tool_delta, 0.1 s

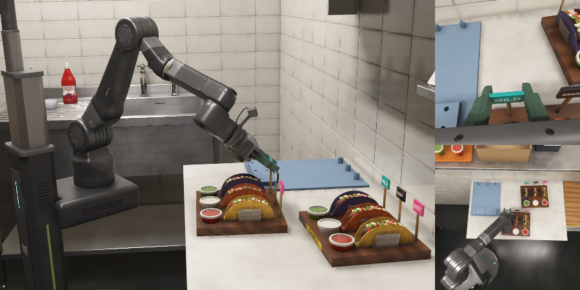R 146 454 1402, 77 63 4, 4 1 -100, 39. Base. Camera 561, -1 27 96, 100 2 0

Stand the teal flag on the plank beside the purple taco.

R496500504500499500491 B500500500
